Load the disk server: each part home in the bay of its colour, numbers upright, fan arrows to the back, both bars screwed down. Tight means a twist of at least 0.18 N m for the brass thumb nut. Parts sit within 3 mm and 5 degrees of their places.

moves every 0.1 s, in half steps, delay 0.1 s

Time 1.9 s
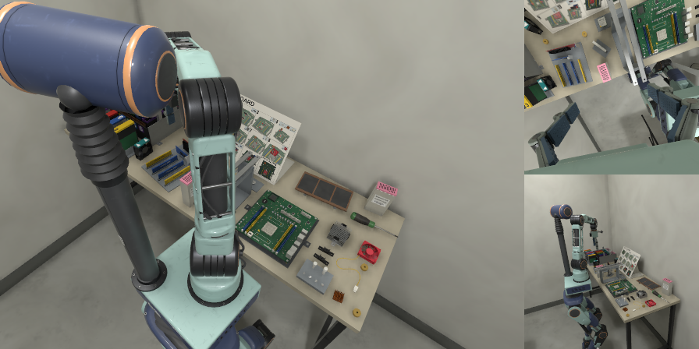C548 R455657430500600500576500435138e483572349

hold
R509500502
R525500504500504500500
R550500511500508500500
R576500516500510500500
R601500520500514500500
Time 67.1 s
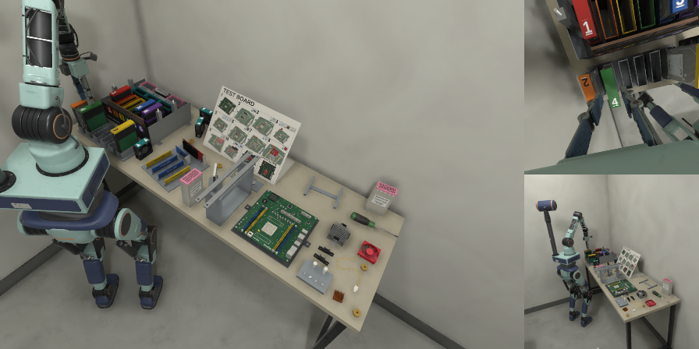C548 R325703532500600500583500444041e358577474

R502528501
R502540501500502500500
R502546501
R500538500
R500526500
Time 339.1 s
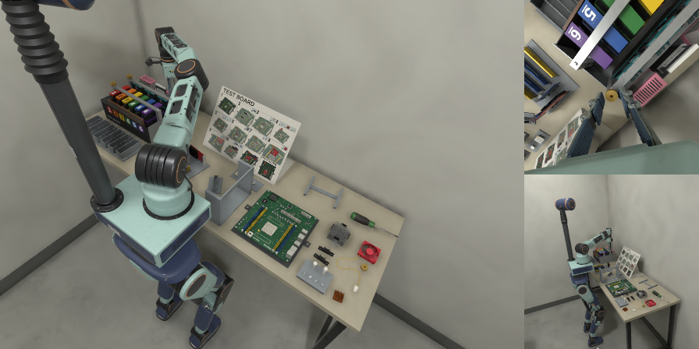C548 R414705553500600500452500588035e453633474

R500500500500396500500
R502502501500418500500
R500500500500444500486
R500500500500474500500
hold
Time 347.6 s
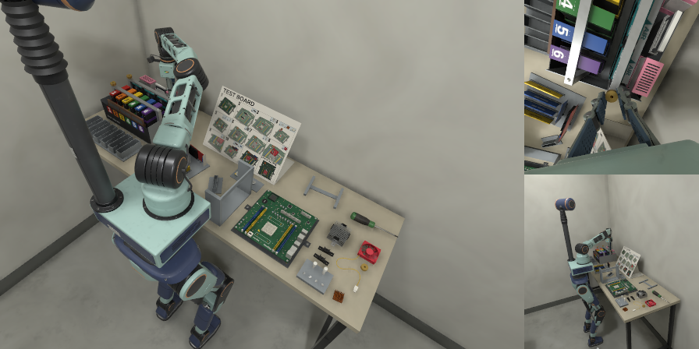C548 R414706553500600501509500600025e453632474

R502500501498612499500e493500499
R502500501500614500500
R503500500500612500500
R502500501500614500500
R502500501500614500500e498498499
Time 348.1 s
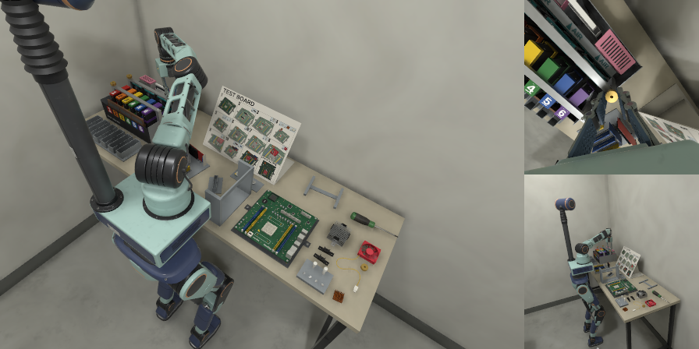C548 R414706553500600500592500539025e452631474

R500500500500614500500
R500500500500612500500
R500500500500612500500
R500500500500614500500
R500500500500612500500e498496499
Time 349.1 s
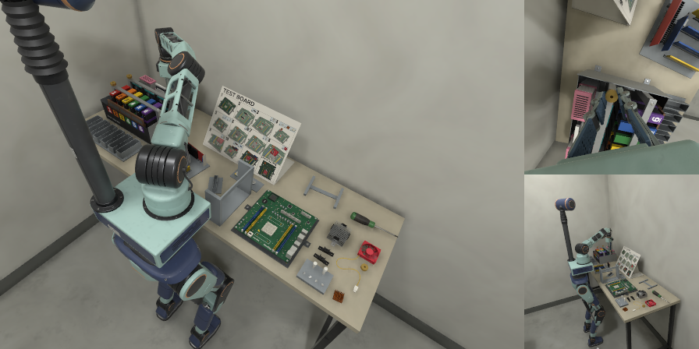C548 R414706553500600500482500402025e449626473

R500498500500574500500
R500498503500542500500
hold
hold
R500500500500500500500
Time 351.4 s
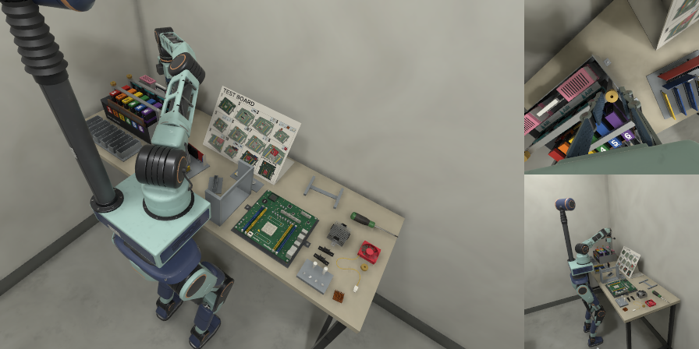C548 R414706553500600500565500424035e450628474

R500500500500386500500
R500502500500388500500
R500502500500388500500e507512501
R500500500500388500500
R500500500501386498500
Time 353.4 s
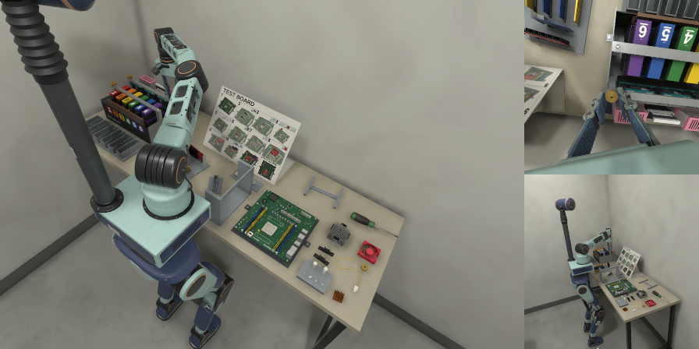C548 R414706553500600500402500520025e453634475

R500500500500524500494
R500500500500552500500
R500500500500580500500e500500500
R500500500500600500500
R500500500500610500500
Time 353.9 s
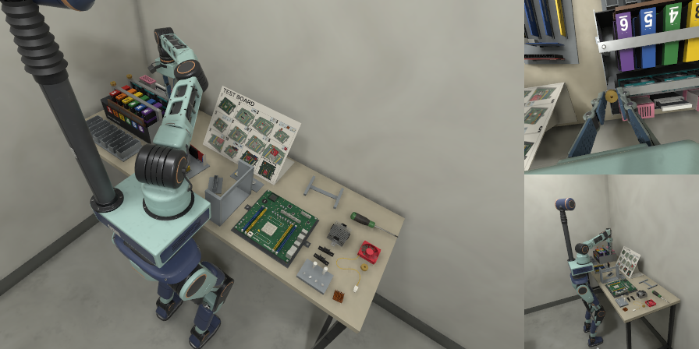C548 R414706553500600500416500554025e453634475

R500500500500614500500e502498497
R502500501500612500500
R502500501500612500500
R500500500500612500500
R500500500500612500500
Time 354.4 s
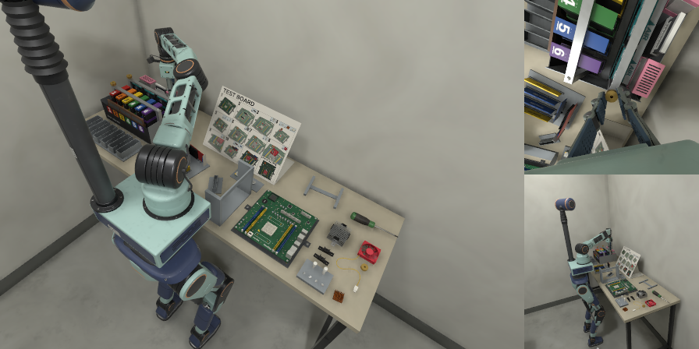C548 R414706553500600500506500600025e452633474

R500500500500612500500e500498500
R502500501500614500500
R502500501500614500500
R502500501500614500500
R502500501500612500500e494494501
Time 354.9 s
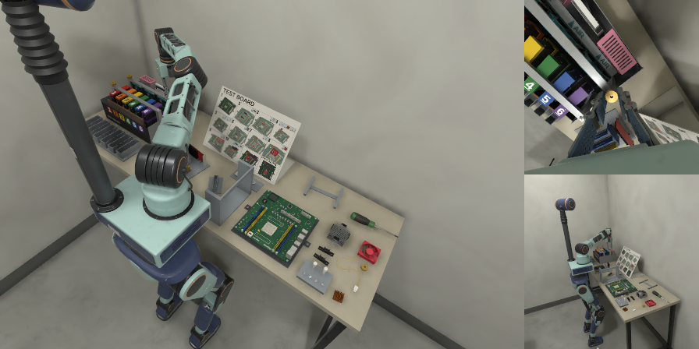C548 R414706553500600500591500542025e452631474

R502500501500612500500
R502500501500612500500
R502498501500612500500e498496499
R502498501500614500500
R502498501500614500500
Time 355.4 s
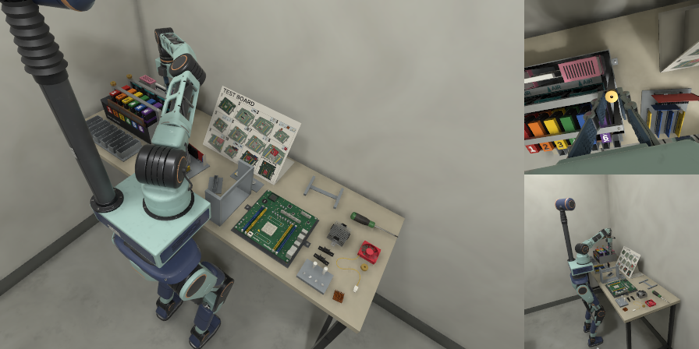C548 R414706553500600500581500441025e450629474

R502498501500614500500
R502498501501612498500e497494500
R502498501501612498500
R502498501500612500500
R502498501500598500500
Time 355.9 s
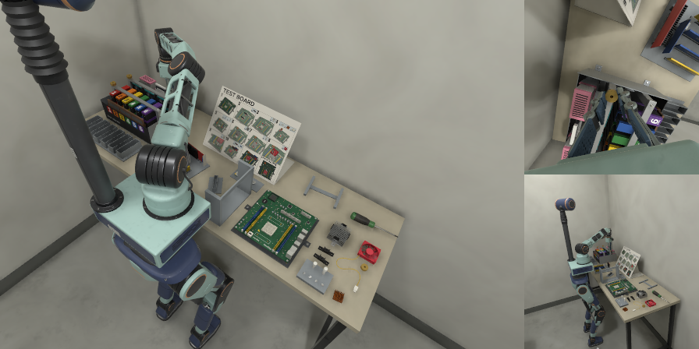C548 R414706553500600500486500401025e449627473

R502498501500580500500
R502498501500546500500
R502498501500518500500
hold
hold
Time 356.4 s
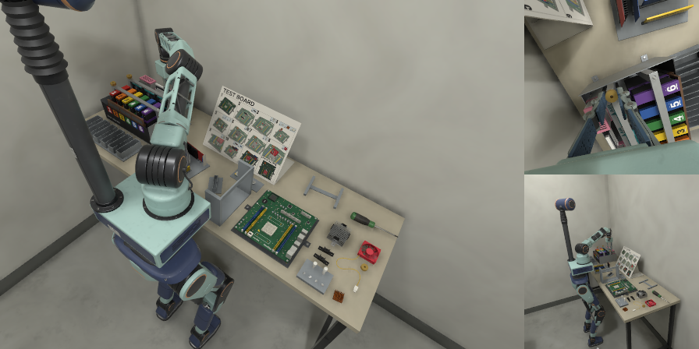C548 R414706553500600500433500426025e448625473

R502498501500498500510
hold
hold
R498500499
R497502498500490500500
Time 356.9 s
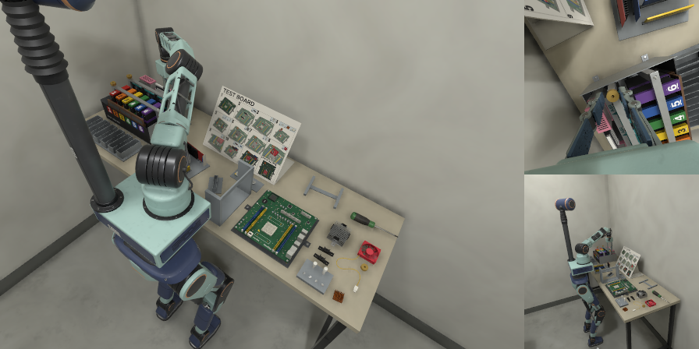C548 R415706553500600500433500425035e448625473

R498502499500466500500
R500500500500440500500e508510503
R500500500500416500500
R500500500500402500500
R500500500500394500500
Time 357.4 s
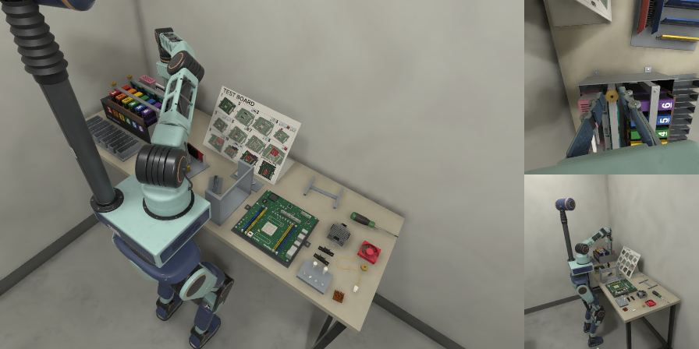C548 R414706553500600500470500405035e449626473

R502500501500396500500
R500500500500398500500e506510502
R500500500500398500500
R500502500500396500500
R498500499500396500500
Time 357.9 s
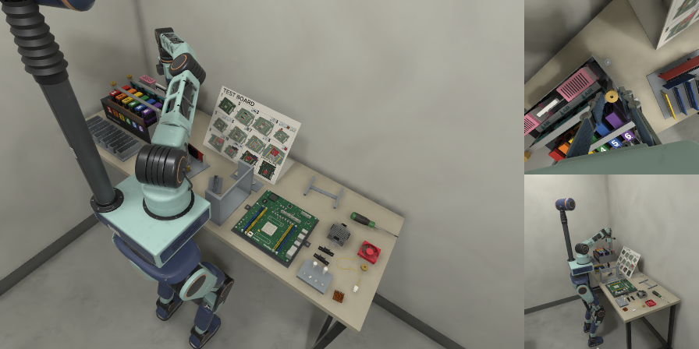C548 R414706553500600500564500423035e450628474

R498500499500396500500e506510502
R500500500500394500500
R502502501500396500500
R500500500501398498500
R500500500501398498500e506510502
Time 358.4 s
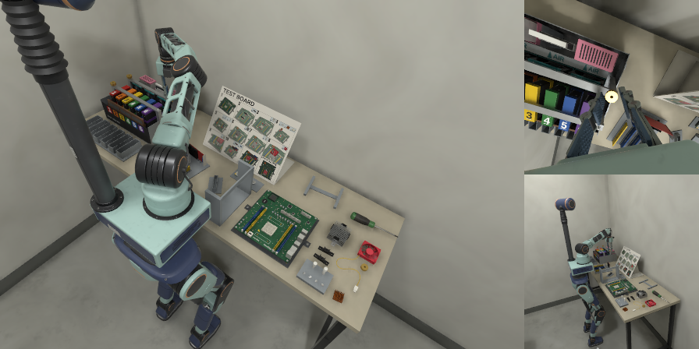C548 R414706553500600500599500511035e451630474

R500500500500396500500
R502502501500394500500
R500500500500396500500
R498498499500396500500
R500500500500396500500e503512502
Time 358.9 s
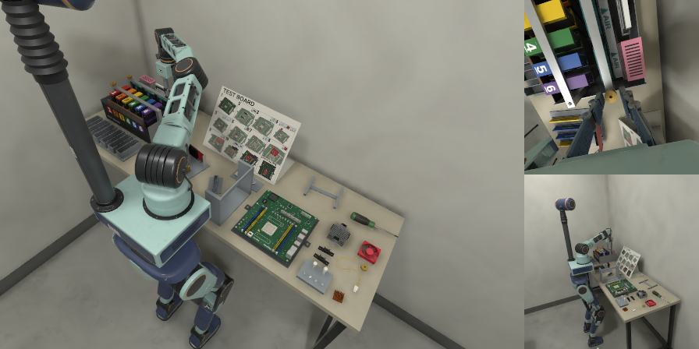C548 R414706553500600500545500589035e452632474

R500500500500394500500
R500502500500396500500
R500500500500396500500
R498500499500396500500
R498500499500394500500e504510501
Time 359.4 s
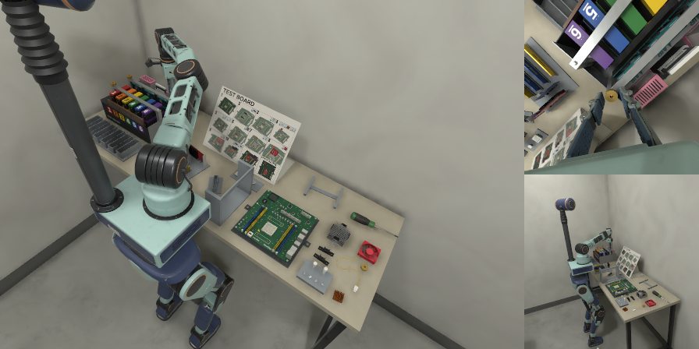C548 R414706553500600500451500587035e453633474

R500500500500400500500
R502500501500418500500
R500500500500442500500
R500500500500470500500
hold
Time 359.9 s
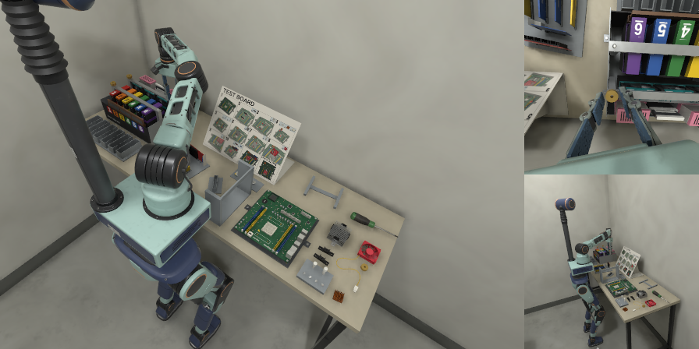C548 R414706553500600500403500523035e453635475

hold
R500500500502502501481
hold
R500500500500500500500
hold
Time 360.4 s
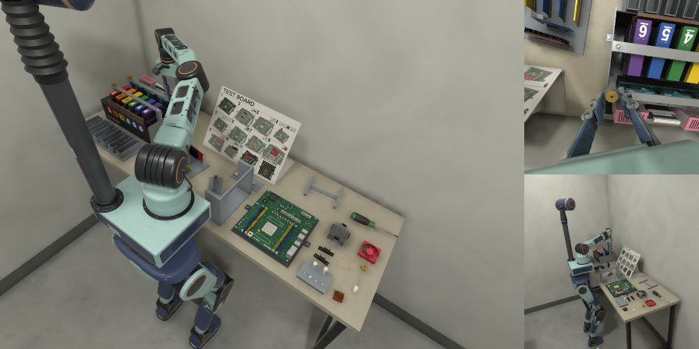C548 R414706553499600500402499521026e454635475

hold
hold
R500500500500516500500
R500500500500554500500
R500500500500586500500e499500502
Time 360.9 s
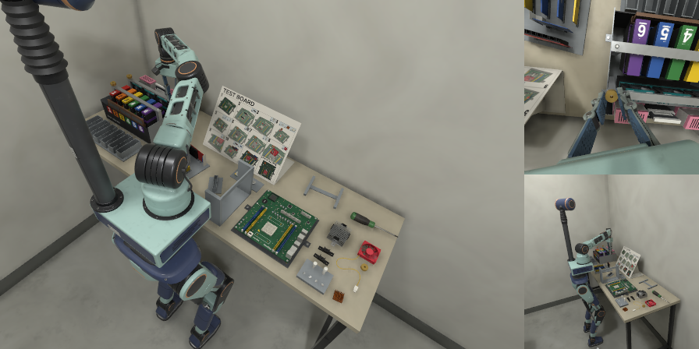C548 R414706553500600500403499525025e454635475

R500500500498600499500
R500500500498602499500
R500500500500600500500
R500500500500600500500e500496500
R500500500498602499500
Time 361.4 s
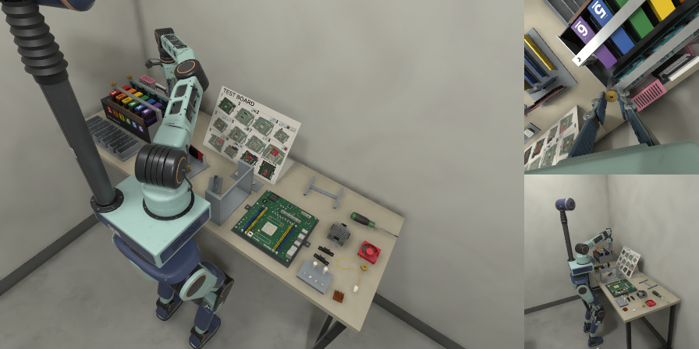C548 R414706553500600500459499591025e453633474

R500500500498600499500
R500498500500600500500
R500498500500600500500e497496500
R500498500500602500500
R500498500500600500500
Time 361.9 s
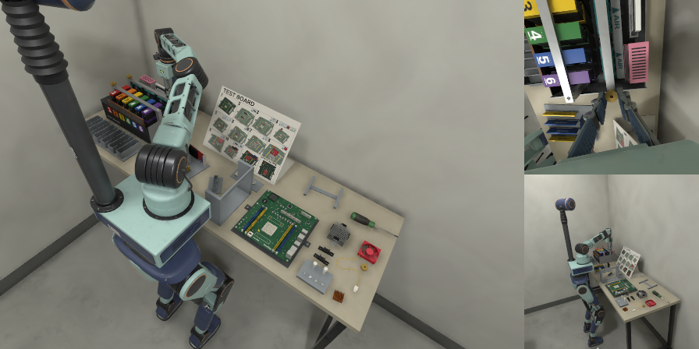C548 R414706553500600500551499586025e452632474

R502498501500600500500e494496501
R502498501500602500500
R502498501500602500500
R502498501500586500500
R502498501500554500500
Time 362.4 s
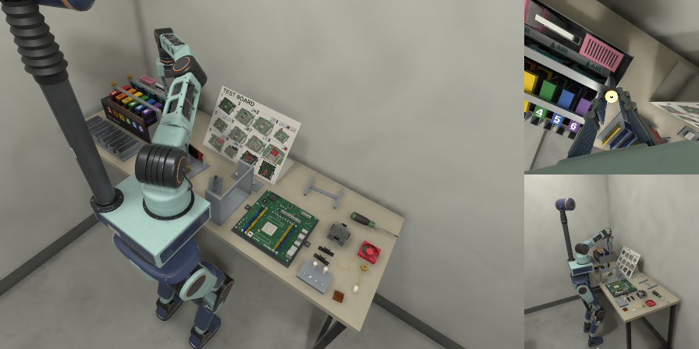C548 R414707553500600500600500507025e451630474

R502498501500528500500e503504500
R502498501500518500500
R502498501500516500500
R502498501502516501500
R502498501502520501500
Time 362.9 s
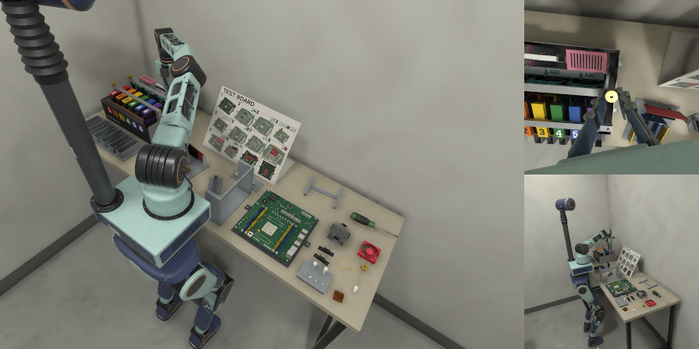C548 R414707553500600500597500475025e451630474

R502498501500534500500
R502498501500544500500
R502498501500548500500
R502498501500550500500
R502498501500550500500
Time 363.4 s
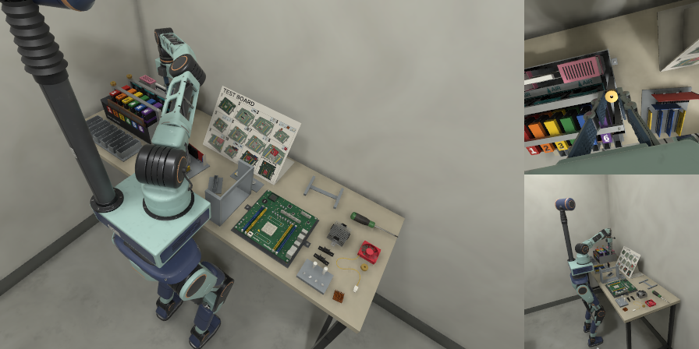C548 R414707553500600500583500444025e450629474

R502498501500548500500
R502498501500548500500e502498497
R502498501501544498500
R500500500500482500500
hold
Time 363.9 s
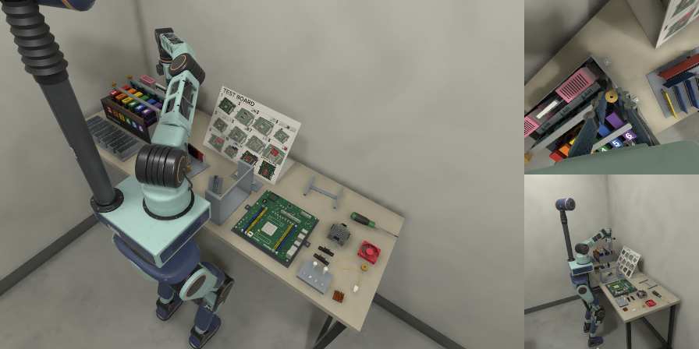C548 R414707553500600500551500414025e449628474

hold
hold
hold
R500500500500510500500
R500500500500518500500
R500500500500522500500
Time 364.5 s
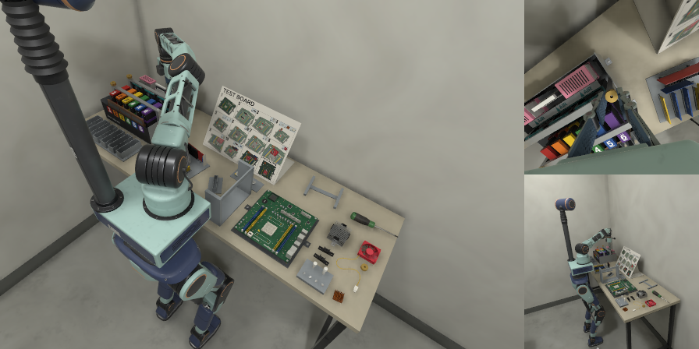C548 R414707553500600499561499421025e449629474

R500500500500522500500
R500500500500516500500
hold
hold
R500500500500510500500
